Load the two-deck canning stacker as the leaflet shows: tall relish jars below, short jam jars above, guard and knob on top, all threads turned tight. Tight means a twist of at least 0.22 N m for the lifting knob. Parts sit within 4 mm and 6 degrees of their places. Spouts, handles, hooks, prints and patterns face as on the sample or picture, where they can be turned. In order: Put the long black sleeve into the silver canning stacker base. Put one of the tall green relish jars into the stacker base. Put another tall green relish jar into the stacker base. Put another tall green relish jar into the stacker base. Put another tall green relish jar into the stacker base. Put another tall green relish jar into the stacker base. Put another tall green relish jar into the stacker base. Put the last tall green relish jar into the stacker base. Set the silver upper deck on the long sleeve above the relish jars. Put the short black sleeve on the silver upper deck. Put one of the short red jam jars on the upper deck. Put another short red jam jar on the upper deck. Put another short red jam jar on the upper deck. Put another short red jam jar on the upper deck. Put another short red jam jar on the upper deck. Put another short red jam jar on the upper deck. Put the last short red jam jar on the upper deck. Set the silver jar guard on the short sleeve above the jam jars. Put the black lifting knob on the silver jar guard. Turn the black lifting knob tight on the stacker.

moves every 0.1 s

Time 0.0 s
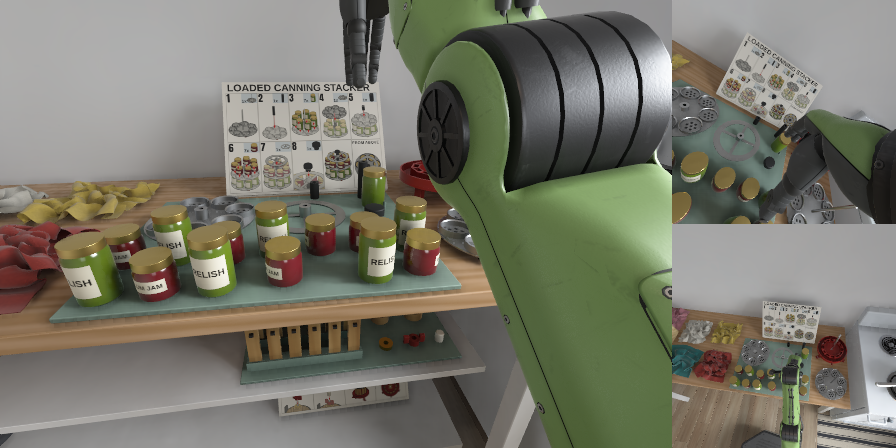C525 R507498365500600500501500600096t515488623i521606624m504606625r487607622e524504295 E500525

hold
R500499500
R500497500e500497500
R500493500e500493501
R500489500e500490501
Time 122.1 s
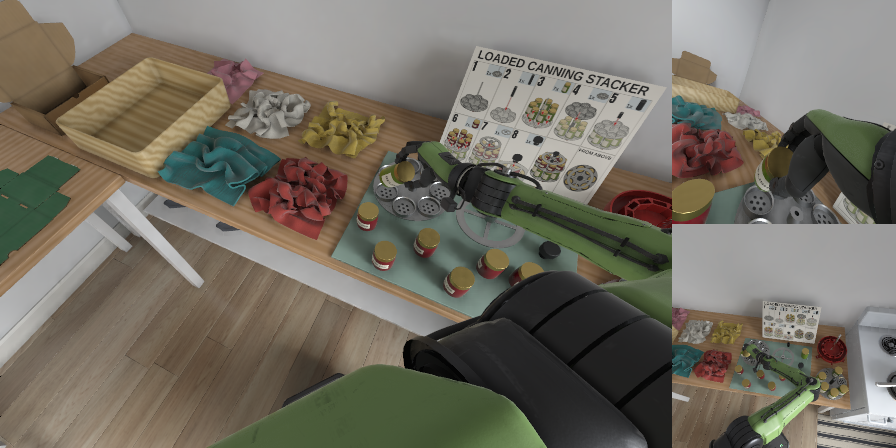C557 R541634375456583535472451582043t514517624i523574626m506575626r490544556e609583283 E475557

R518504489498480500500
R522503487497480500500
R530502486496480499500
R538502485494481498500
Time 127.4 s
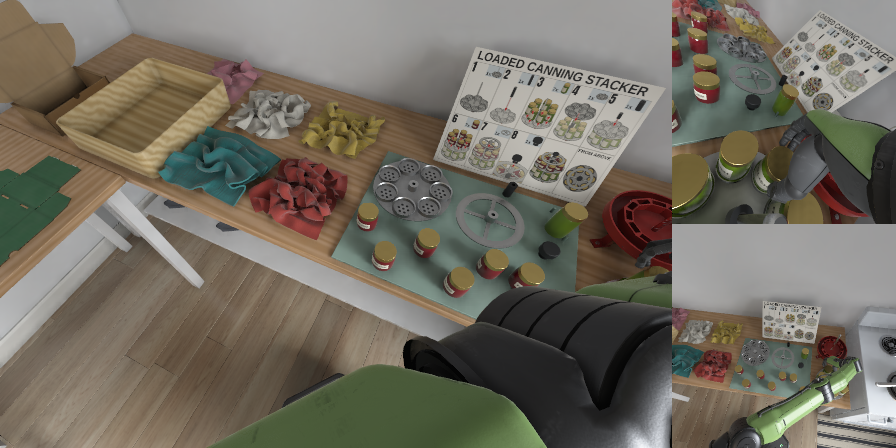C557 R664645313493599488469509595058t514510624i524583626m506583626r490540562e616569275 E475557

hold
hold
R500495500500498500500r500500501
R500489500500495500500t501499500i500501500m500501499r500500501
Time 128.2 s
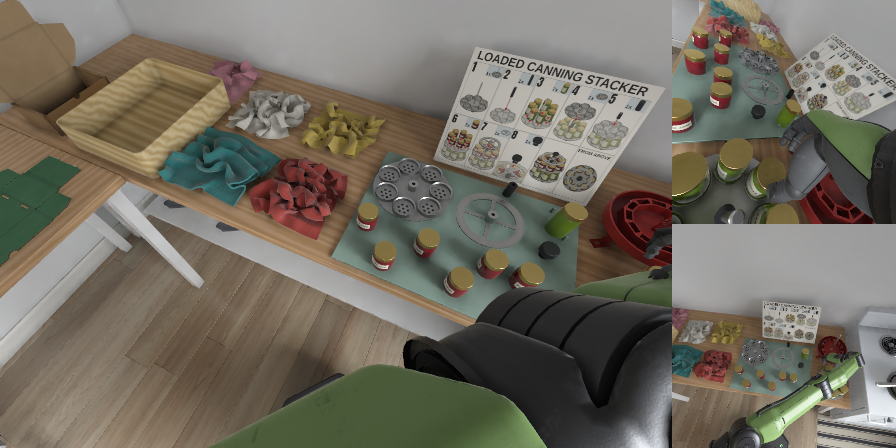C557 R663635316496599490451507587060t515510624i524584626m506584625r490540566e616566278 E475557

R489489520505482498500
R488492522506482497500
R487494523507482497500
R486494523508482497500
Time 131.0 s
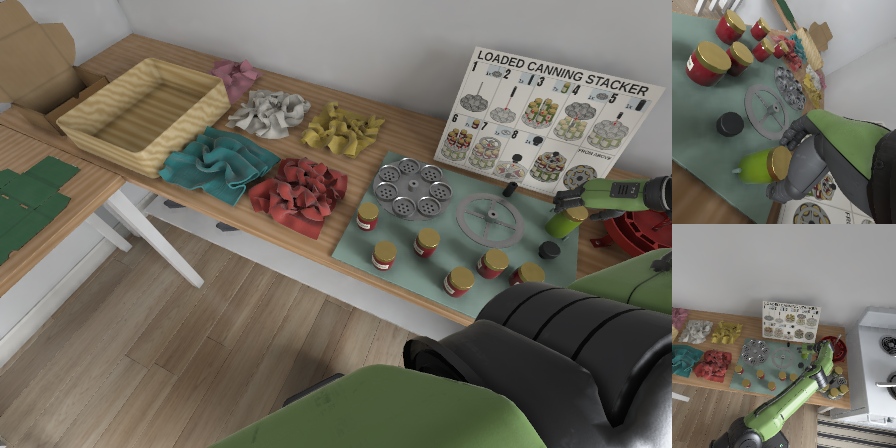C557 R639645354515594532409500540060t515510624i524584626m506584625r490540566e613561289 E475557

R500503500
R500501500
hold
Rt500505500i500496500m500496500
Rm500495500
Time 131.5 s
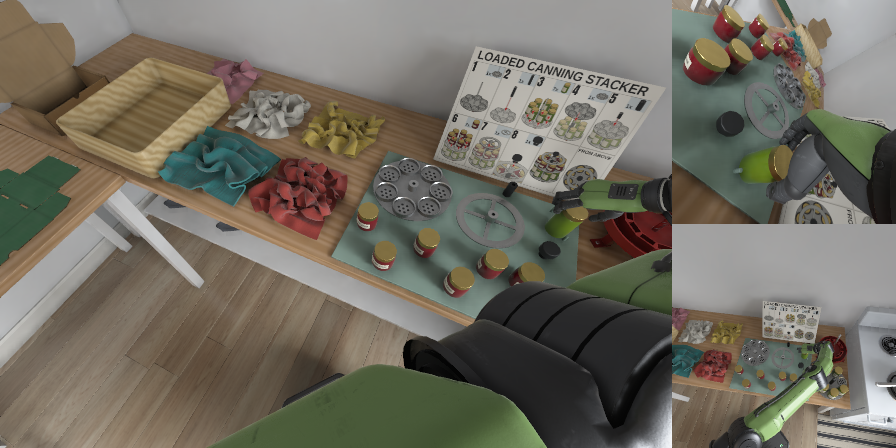C557 R639646354515593532409500541058t515510624i524583626m506584625r490540566e614562288 E475557

Rt500505500i500495500
Rt500504500i500495500m500495500
Rt500504500i500495500m500496500
Rt500504500i500499500m500496500
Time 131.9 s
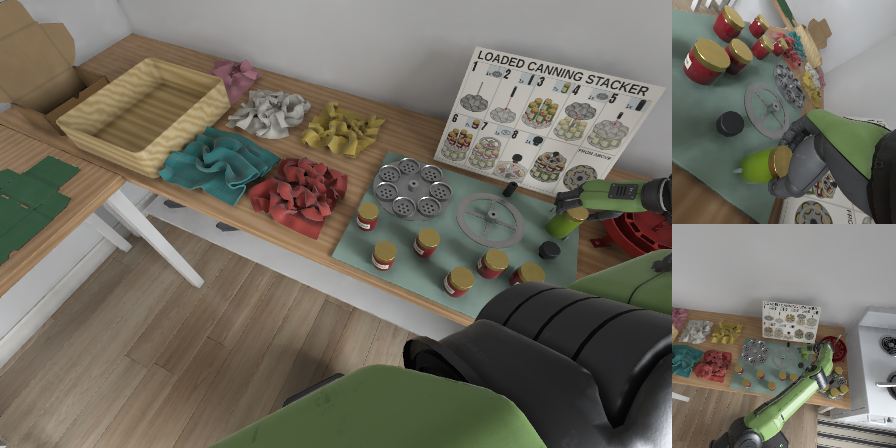C557 R639646354515593532409500541046t515516624i524577626m506577625r490540566e614562288 E475557

Rt500499500m500496500
Rt500503500i500497500m500499500
Rt500510499i499493499m500496499r500500498
Rt501518497i499491498m500494498r500500497
Ri499491498m500493498
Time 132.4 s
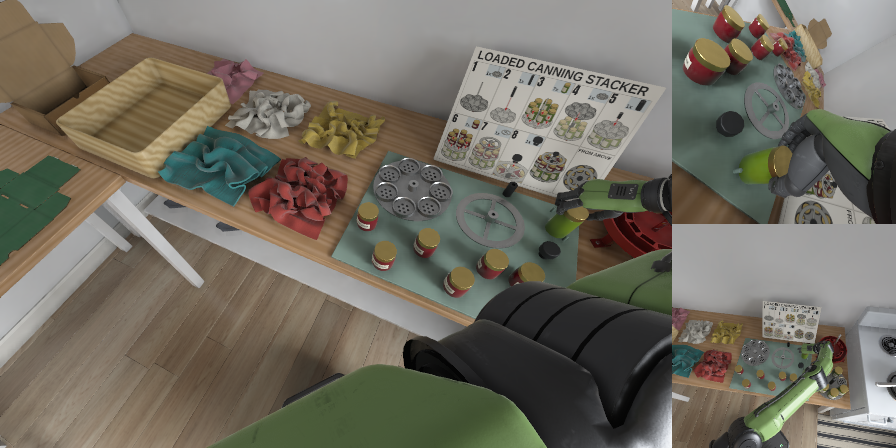C557 R639646354515593532409500541044t515518624i524576625m506576625r490541564e614562288 E475557

Rt501518496i499490498m500491498r500500497
Rt501517497r500500497
hold
Rr500501497
R500499500
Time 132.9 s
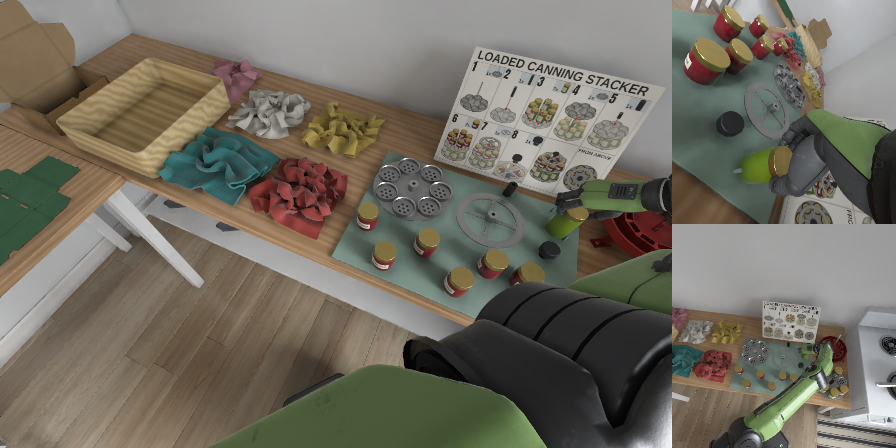C557 R639646354515593532409500541043t515518624i524576625m506575625r490541560e614562288 E475557

R500494500500497500500
R500488500500494500500r500501497
R499479501500489500500
R495472502500486501500
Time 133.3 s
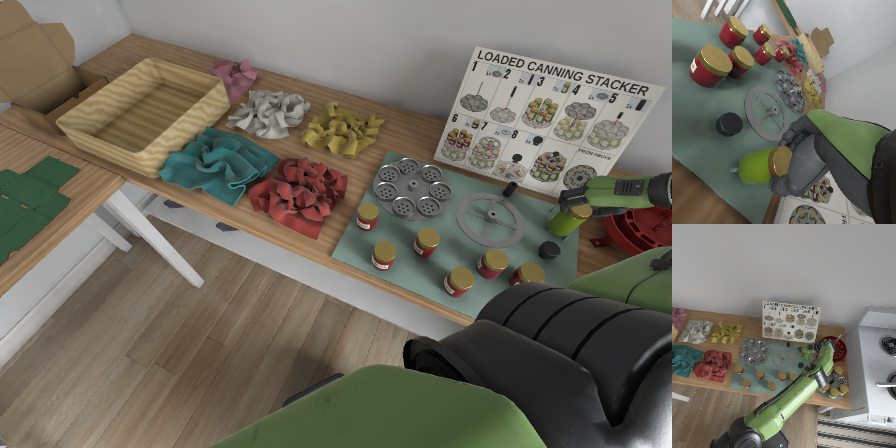C557 R639643354513594533407500536043t516518624i524576625m506575625r490542557e613560290 E475557

R483471509500484502500
R470476516501484503500
R458487523501487504500
R452496525501491504500
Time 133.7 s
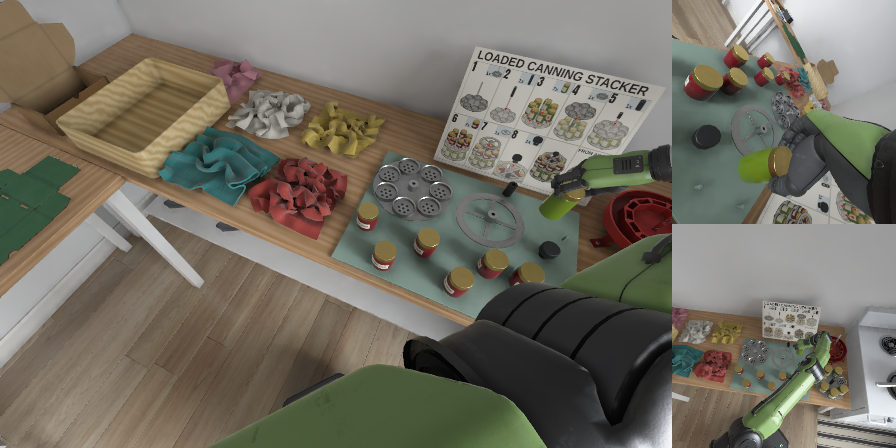C557 R628632360501593536401496513043t516518624i524576625m506575625r490542556e611555296 E475557

R450503525502496504500
R450505524503499504500
R450506523504502503500
R449506523504504502500
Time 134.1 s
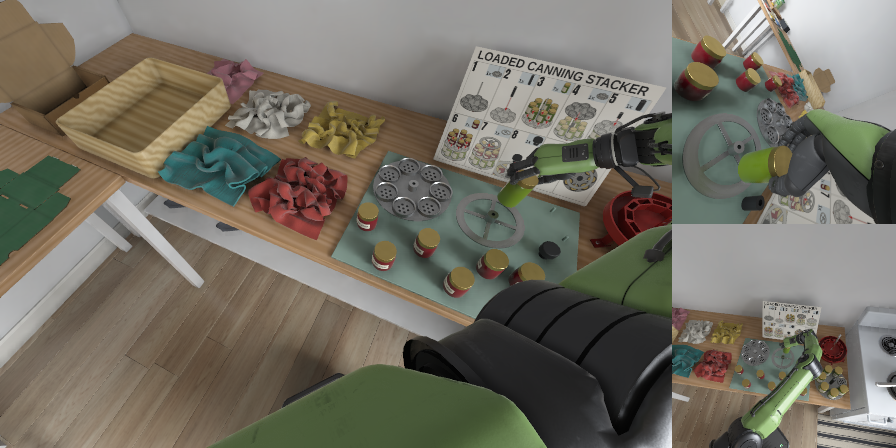C557 R607635371495592539401491510043t516518624i524576625m506575625r490542556e609552299 E475557

R448507522505507502500
R447507520506510502500
R448506517506513503500
R450504513506515504500
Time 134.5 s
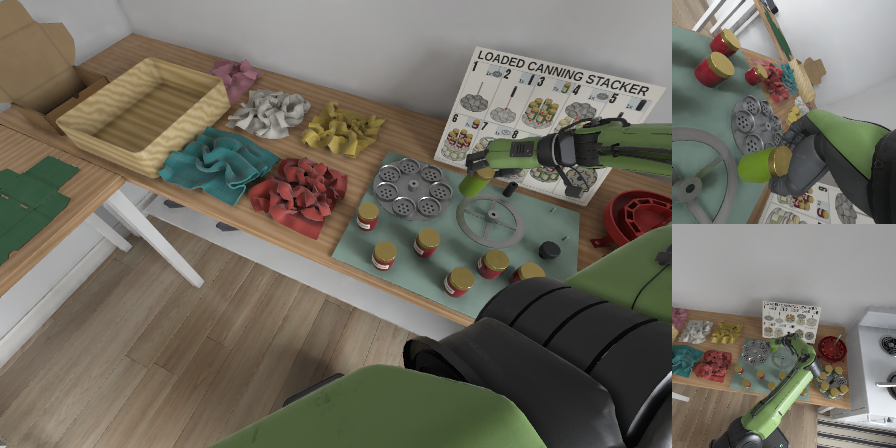C557 R586638379499589545403488521043t516518624i524576625m506575625r490542556e610552299 E475557

R453500511506517504500
R458495510507518505500
R464489510507519505500
R470486509507519505500
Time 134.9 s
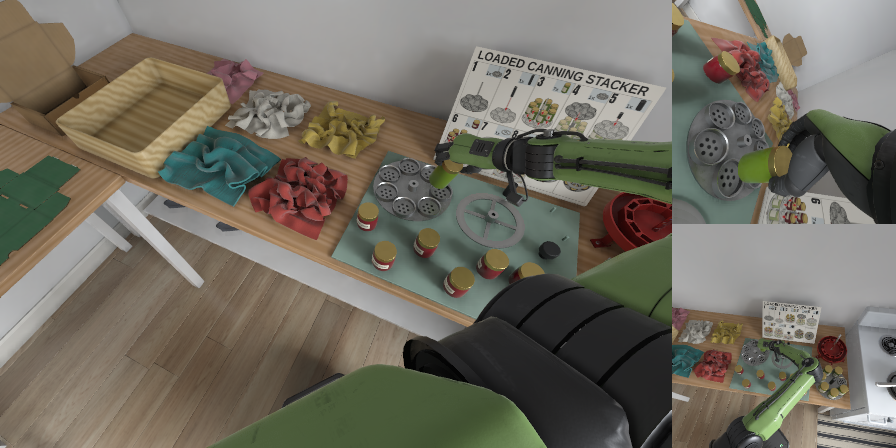C557 R569636384506585552412479543043t516518624i524576625m506575625r490542556e611557295 E475557

R477482509507519505500
R483480509507518504500
R489478510507518504500
R494478510507518504500
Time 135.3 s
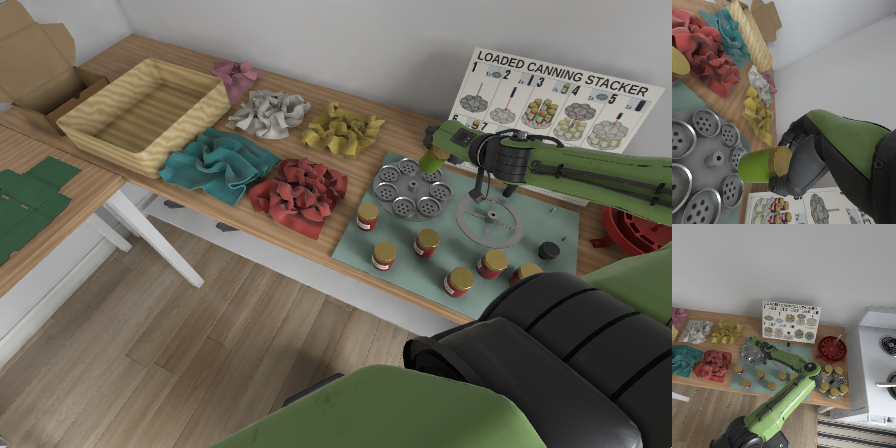C557 R562628388515581557428470562043t516518624i524576625m506575625r490542556e611564292 E475557

R500478510506519504500
R505479510505519503500
R511480509505519502500
R515482508504519502500
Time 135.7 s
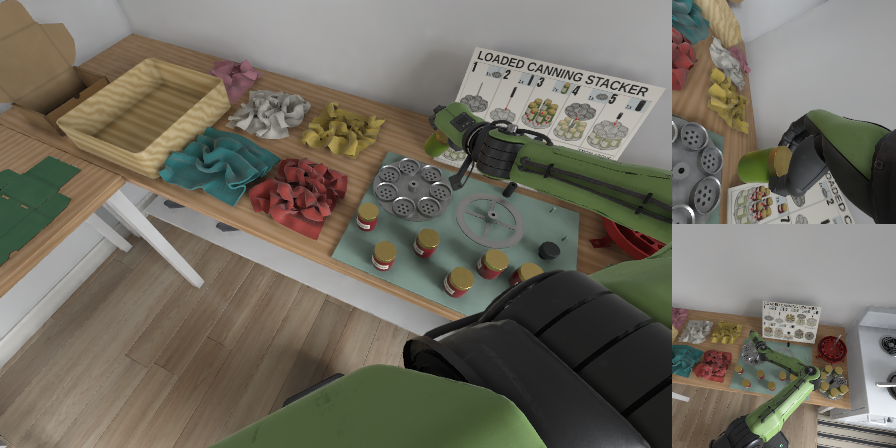C557 R565620392527577557448462576043t516518624i524576625m506575625r490542556e610571291 E475557

R519485508504520502500t499518497i499491499r500501500
R522488507503520501500
R525490505502519501500
R527491504501519501500
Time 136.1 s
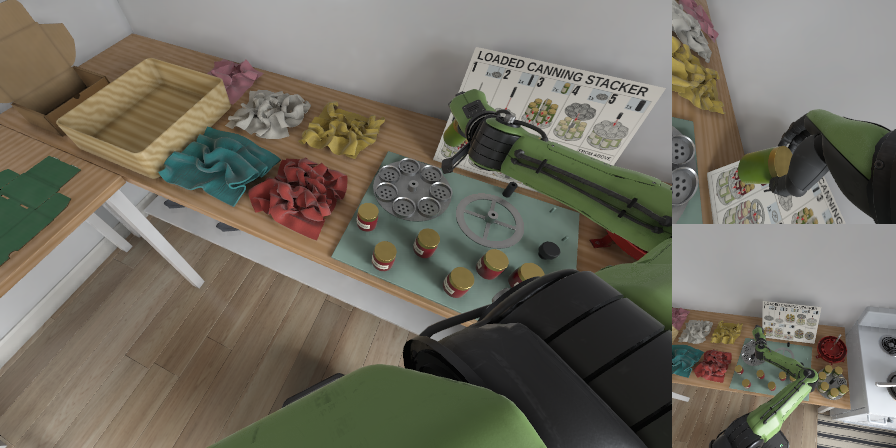C557 R574615394541576550472458586043t514518625i524575625m506575625r490543556e608577292 E475557

R529493503501520501500
R530495501500520501500
R530495500499520501500t502518497
R530496498499520501500
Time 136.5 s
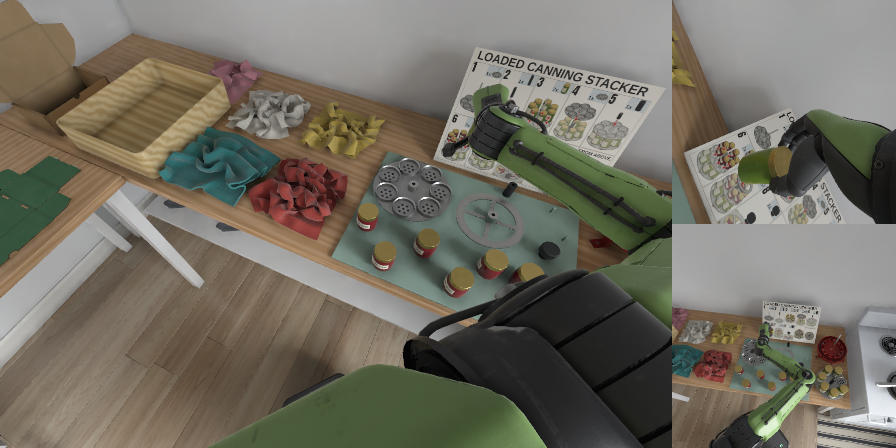C557 R587613395552577537499458591043t514518625i524575625m506575625r490543556e605582293 E475557

R529497496499520501500
R529497494499520502500
R529497494499520502500
R529498493498520502500
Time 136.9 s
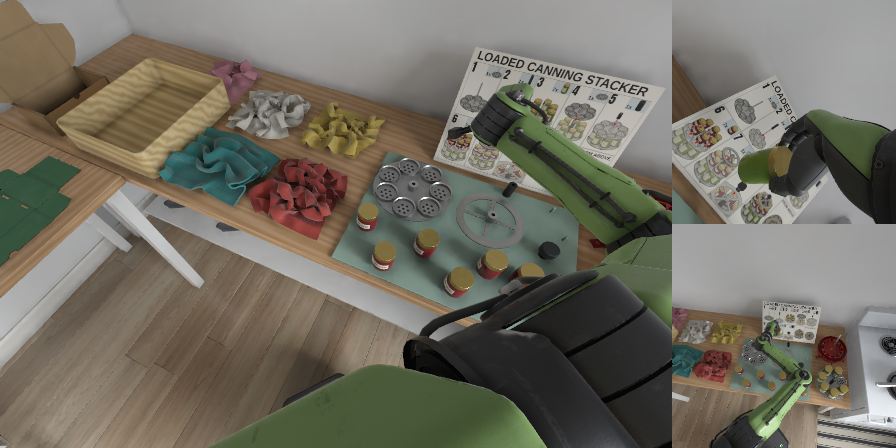C557 R599613392557580519526460588043t515518625i524576625m506575625r490543556e602586296 E475557

R527498492498519502500
R526498491499519503500
R525498490499520504500
R524498490499520504500
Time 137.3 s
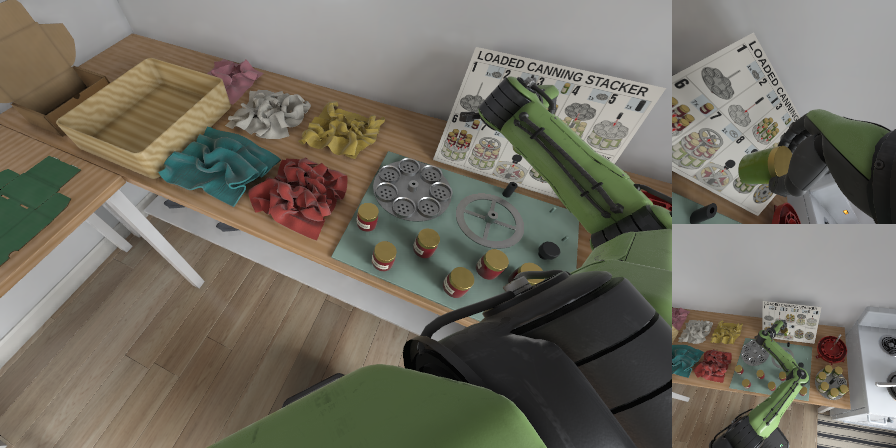C557 R609613389556583504548464580043t515518625i524576625m506575625r490543556e599587299 E475557

R523498490499519504500
R523498490499519504500
R522498489500519505500
R521497489500519505500
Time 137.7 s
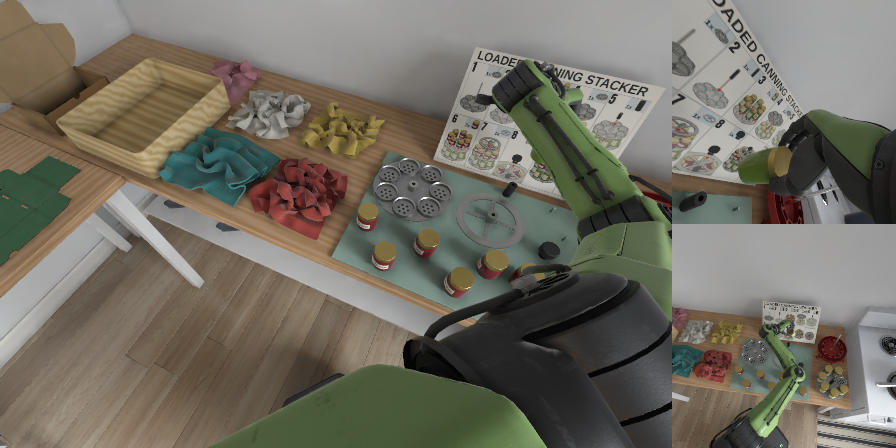C557 R619613384548587486573470561043t515518625i524576625m506575625r490543556e596587303 E475557

R520498489500519505500
R519498489501519505500
R518499489501519505500
R518499488501519506500
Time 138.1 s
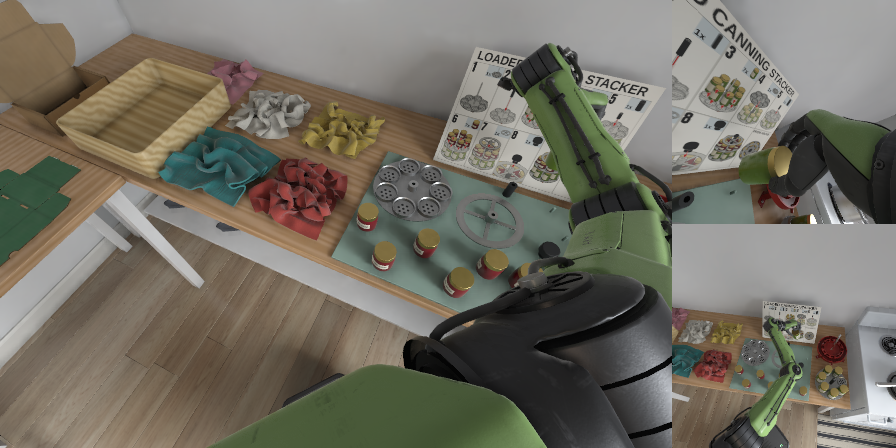C557 R627613379535590475589476539043t515518625i524576625m506575625r490543556e593585308 E475557

R516500488501519506500
R515500487501519506500
R513501486501518505500
R512503485501518505500
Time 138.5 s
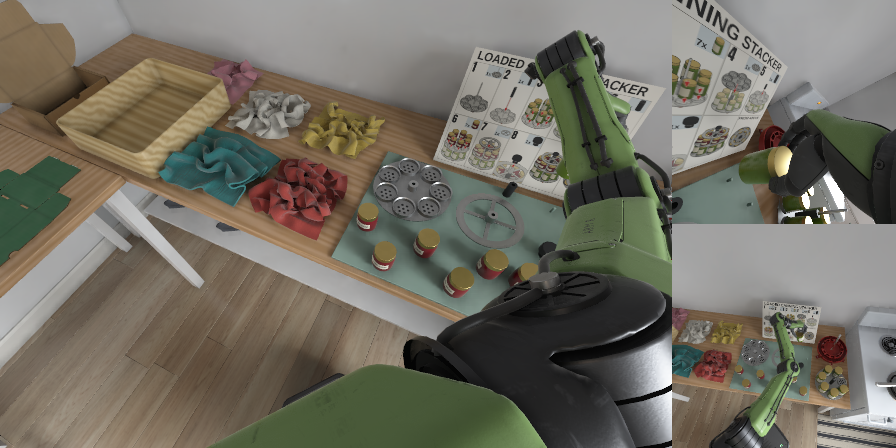C557 R633614374519593469598484513043t515518625i524576625m506575625r490543556e591582312 E475557

R510504485500518506500
R508505484500519507500
R506505484500518506500
R504505484500517506500
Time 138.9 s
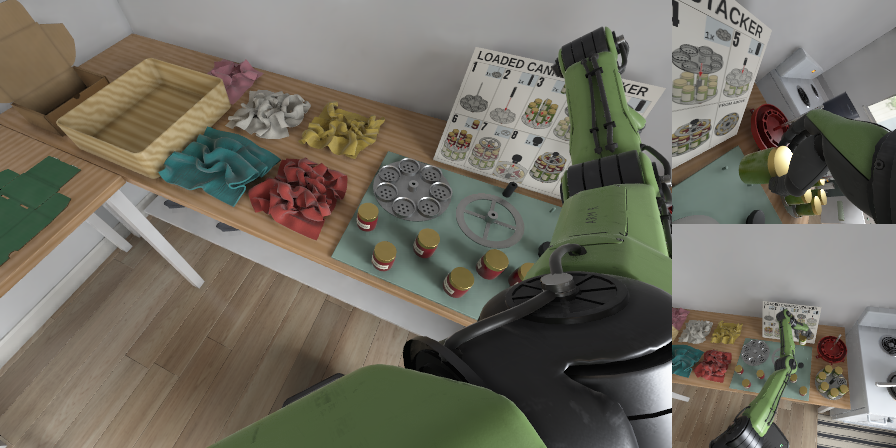C557 R636617368502594467599494487043t515518625i524576625m506575625r490543556e589578316 E475557

R502505486499514505500
R500504488499512504500
R499503492499508503500
R499501495500505502500
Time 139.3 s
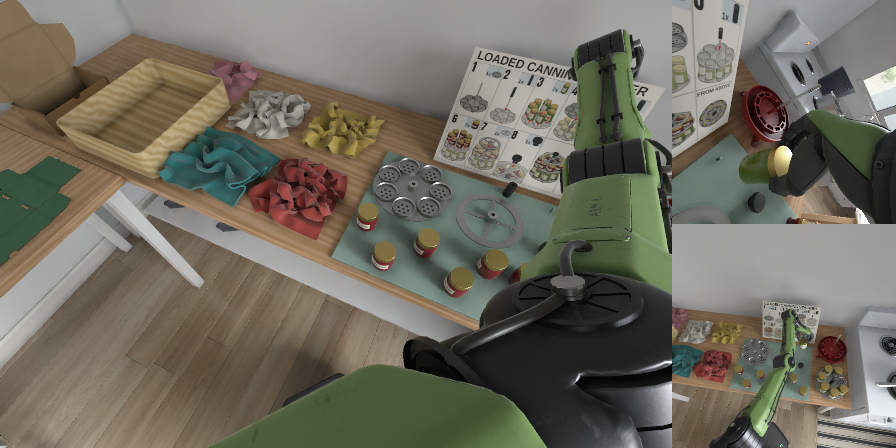C557 R636619363489594466595500470043t515518625i524576625m506575625r490543556e588576318 E475557

R500500497
hold
hold
R499498499500500500500
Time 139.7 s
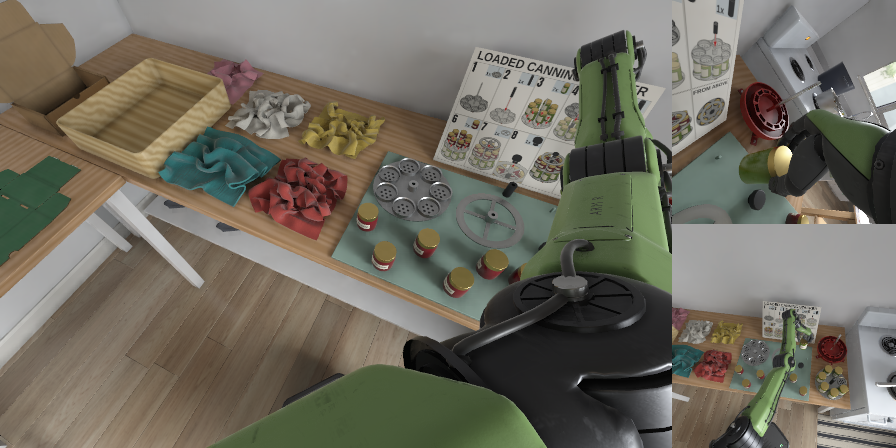C557 R636619363488593467595500468043t515518625i524576625m506575625r490543556e588575318 E475557

hold
hold
B500500492
R500499500 B500500478
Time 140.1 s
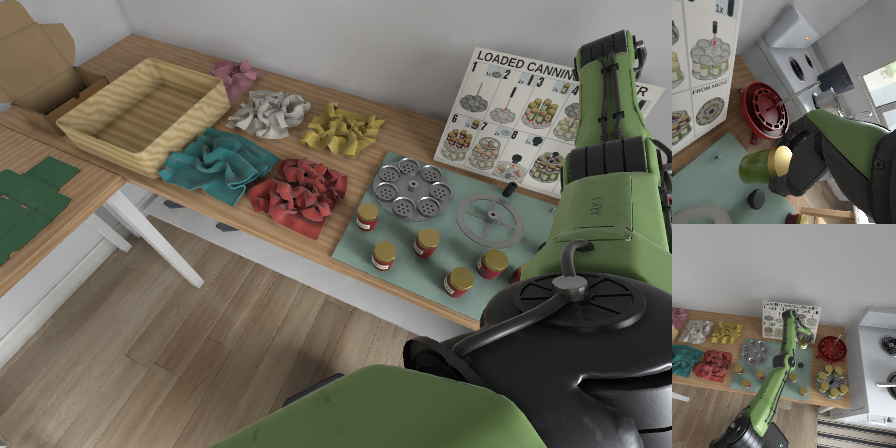C557 R636619362488593466595500468043t515518625i524576625m506575625r490543556e588575318 E475557

R501499499 B500500461
R502499498 B500500447
R502499498 B500500436
R501499498 B500500429
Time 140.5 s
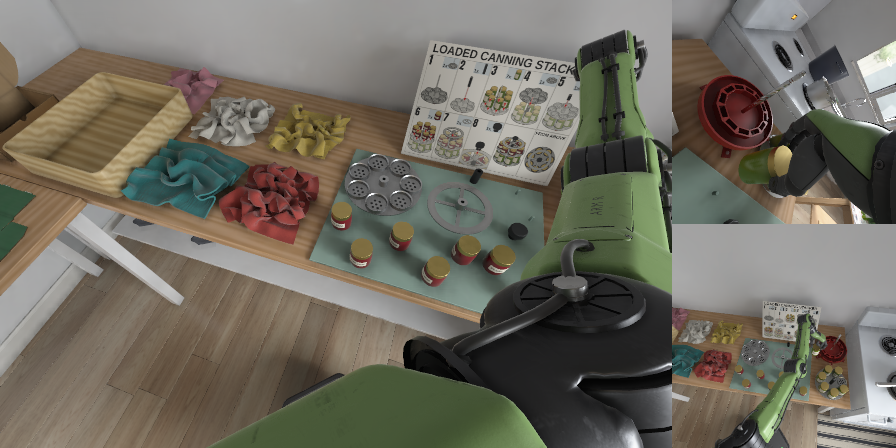C557 R636619362488593466595500468043t515518625i524576625m506575625r490543556e588575318 E475557

B500500425
R500498499 B500500426
B500500429
B500500438
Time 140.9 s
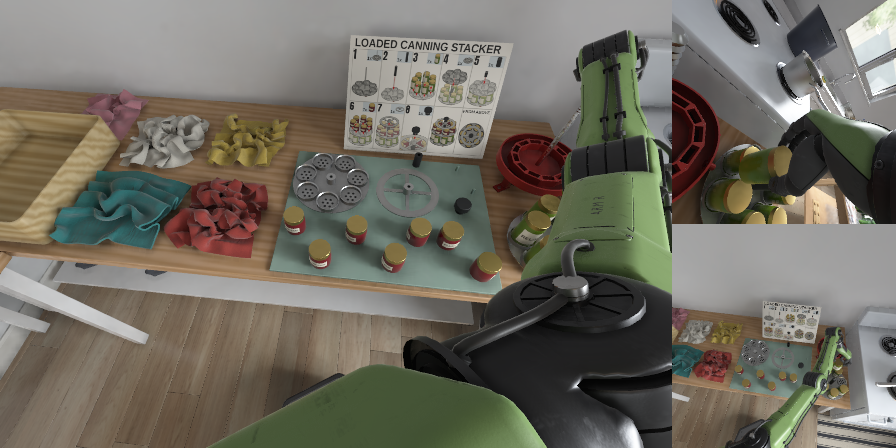C557 R637619362488593466595501468043t515518625i524576625m506575625r490543556e588575318 E475557

R498499500 B500500449
B500500463
R497499501 B500500479
hold
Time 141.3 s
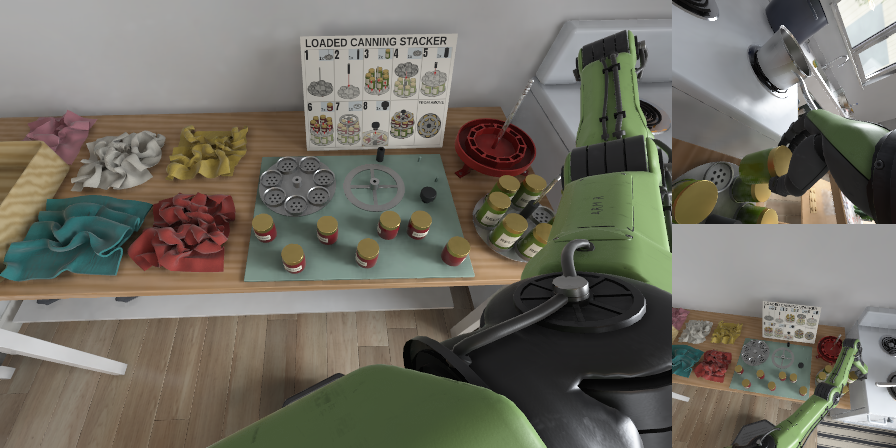C557 R636619362488593467595501468043t515518625i524576625m506575625r490543556e588575318 E475557

R497498501
hold
hold
R500499499
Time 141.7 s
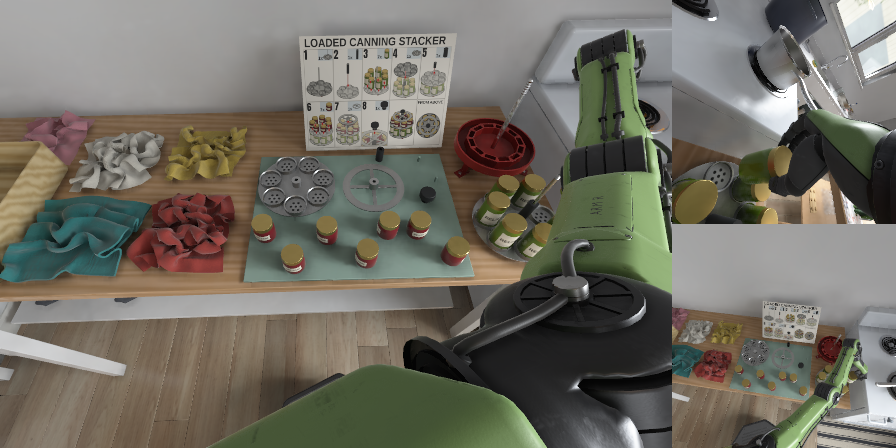C557 R636619363488593467595501468043t515518625i524576625m506575625r490543556e588575318 E475557

hold
hold
R497504502
R494511504501499500500
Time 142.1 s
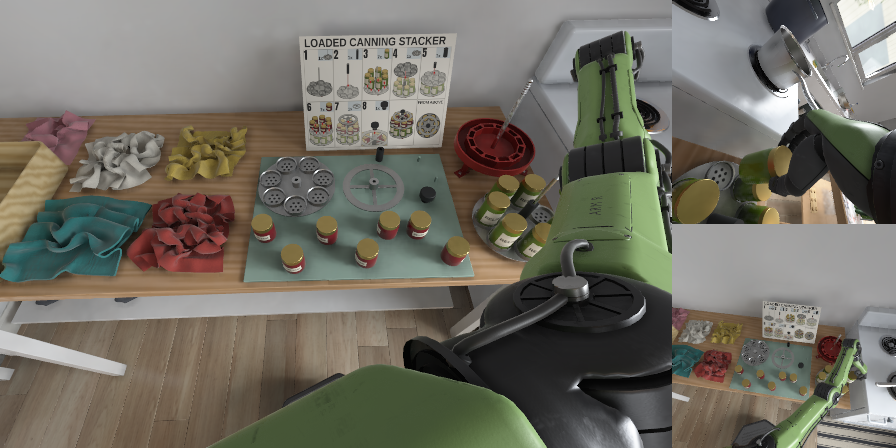C557 R635620363488594467595501468043t515518625i524576625m506575625r490543556e588575318 E475557

R493521505501498500500
R493529505501497500500
R496535503500496500500
R498535501500496500500
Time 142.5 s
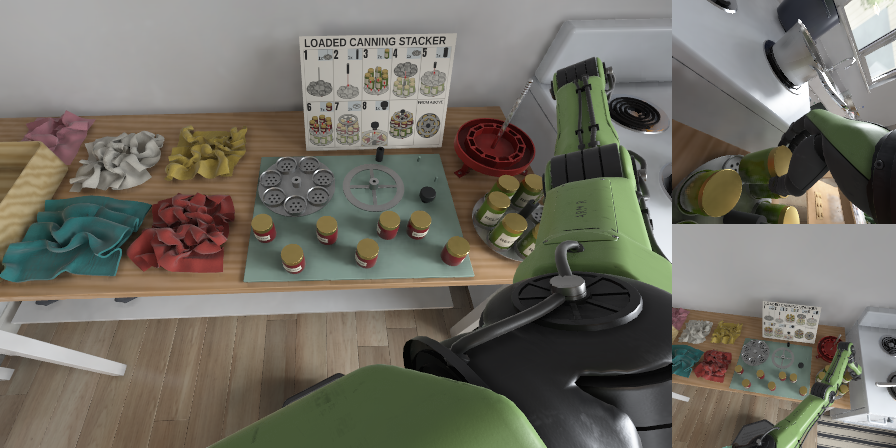C557 R633633365489594467596501473043t515518625i524576625m506575625r490543556e585579319 E475557

R499530499500496499500
R499523500501496499500
R500516500500496500500
R500511501500497500500
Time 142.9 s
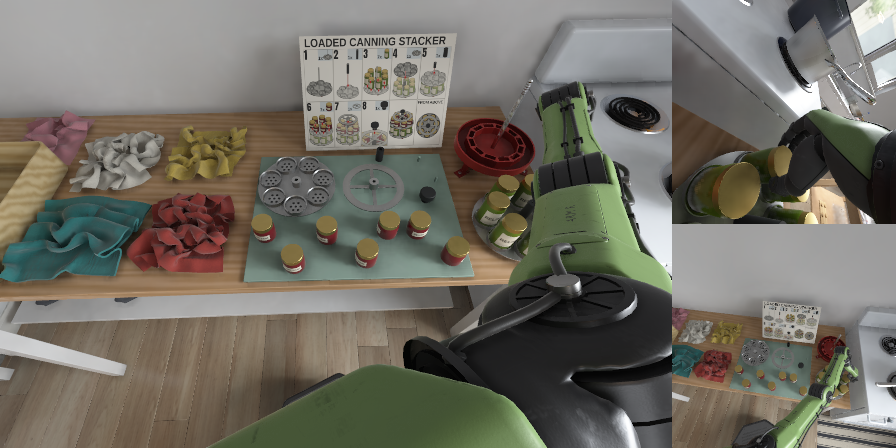C557 R633642364492594466598501478043t515518625i524576625m506575625r490543556e582583319 E475557

R500508500500497500500
R499507500t501514497i499493499m500493498
R499504500500499500500t500505500i500498500m500498500
Rt500499500i500501500m500501500
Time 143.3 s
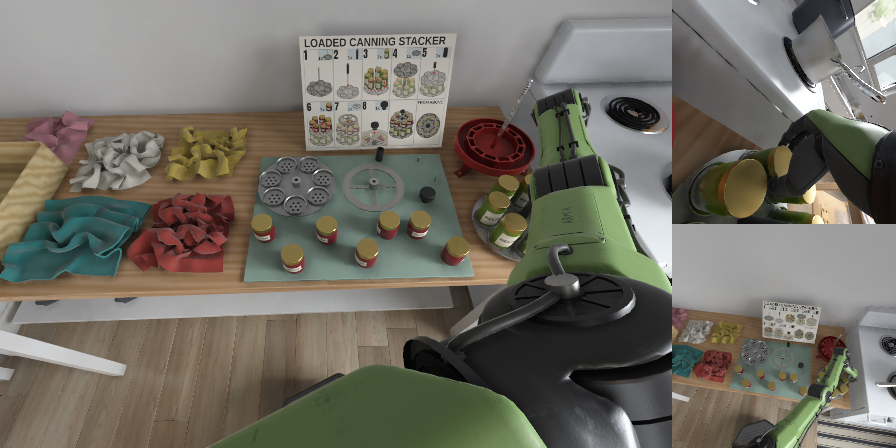C557 R633645365492594466598501480044t515517625i524576626m506576625r490543556e582584319 E475557

Rt500498500i500502500m500502500
R500500500t500497500i500503500m500503500
Rt500496500i500504500m500504500
Rt500495500i500505500m500505500r500498504
Rm500504500r500499505
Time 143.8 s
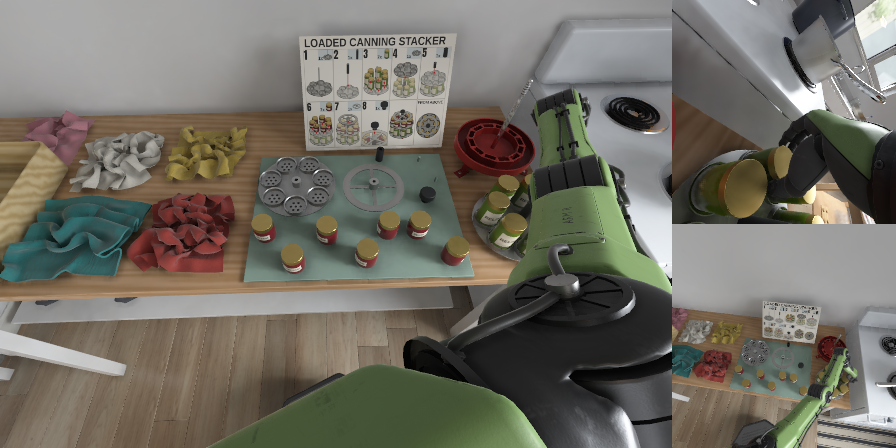C557 R633645365493594466598501480054t515512625i524581626m506580625r490543557e582584319 E475557

Rr500499505
Rr500499505
Rr500499505
Rr500499504
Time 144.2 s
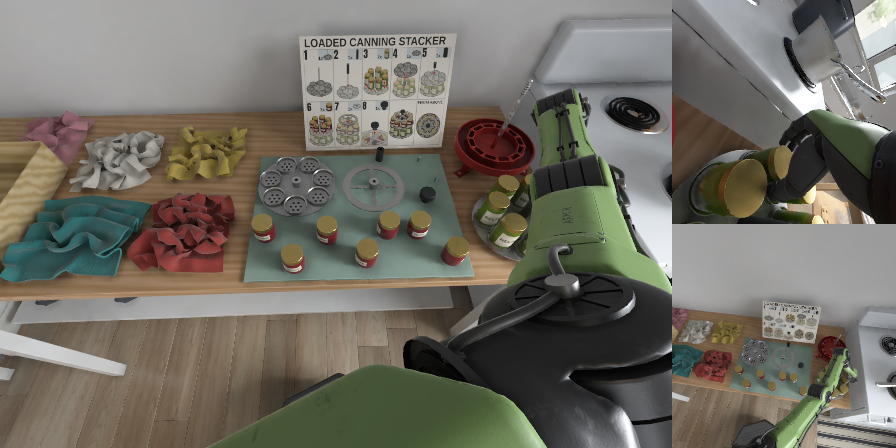C557 R633645365493594466598501480058t515510625i524583626m506582625r490541564e582584319 E475557

hold
hold
R500494500500501500500
R500486500500503500500t500504500i500496500m500496500
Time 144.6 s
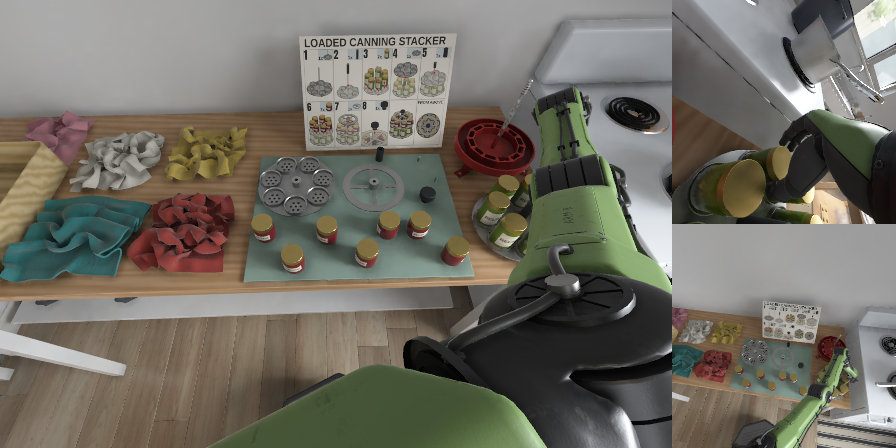C557 R633644365492594466598501479058t515510625i524583626m506582625r490540566e582584319 E475557

R502475501501505499500t500512500i500488500m500488500
R504466502502506499500m500489500
R512459505505504496500t500503500i500499500m500499500
R520457509507500493500t500508498i499496499m500496499r500500498
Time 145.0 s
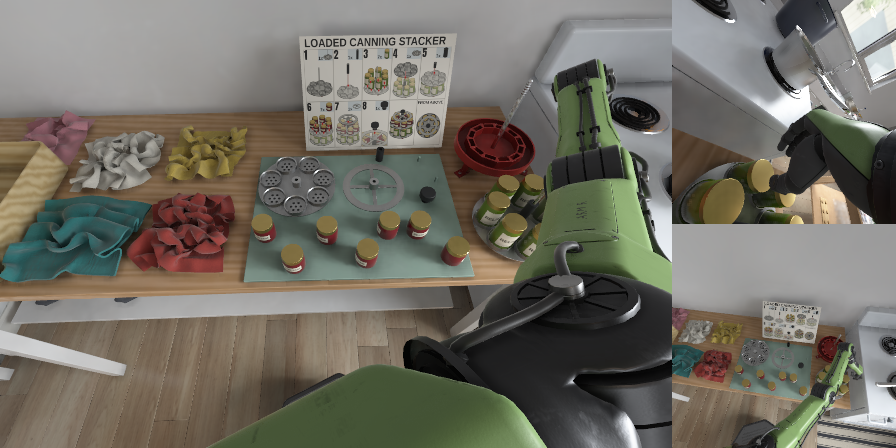C557 R637629367494596472596498473040t515520625i524574626m506574625r490540566e585580319 E475557

R527463512510496490500t500501500i500498500m500499500r500499500
R530471515511492488500t500507499i500493499m500494499r500500499
R529478517511490487500t500499500i500499500m500500501r500500501
R527481518510489487500
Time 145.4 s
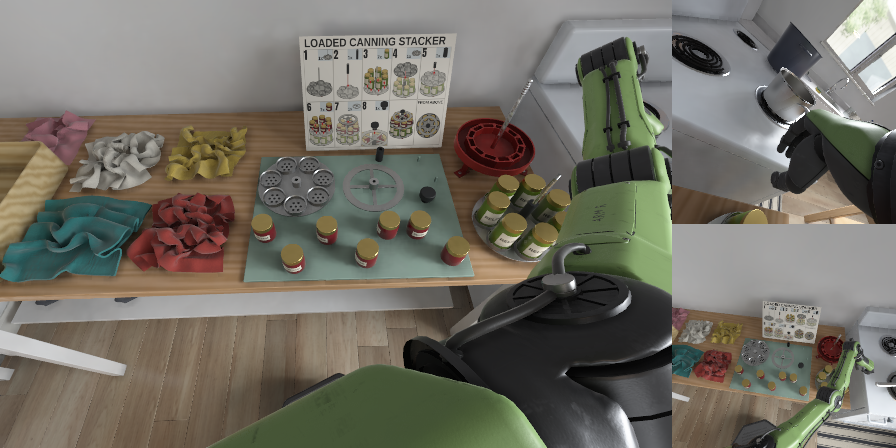C557 R649618374513598486597485483031t515524624i524569625m506570625r490540565e591577315 E475557

R525483518509488487500m500501500
R523483518509487487500
R521484519508487488500i500501500
R519484519508486488500
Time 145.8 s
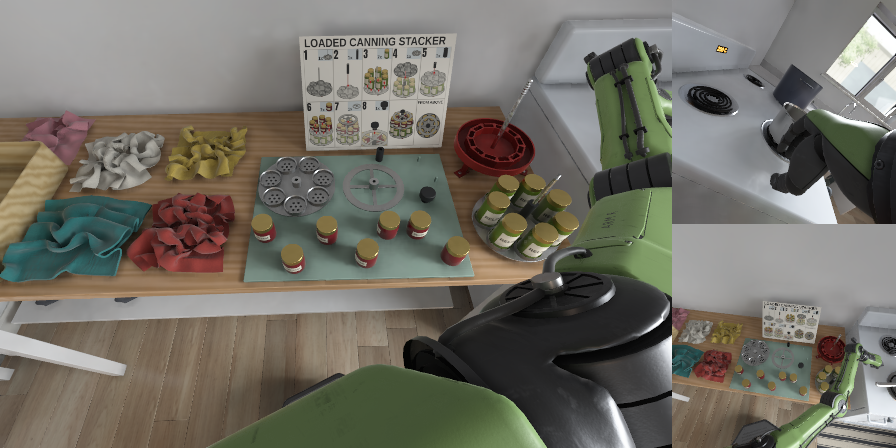C557 R660611382531595502595469498033t515523624i523571625m506570625r490540566e596576311 E475557

R516485519507486488500
R513486518506485489500
R510487518505485489500
R508487518505484489500
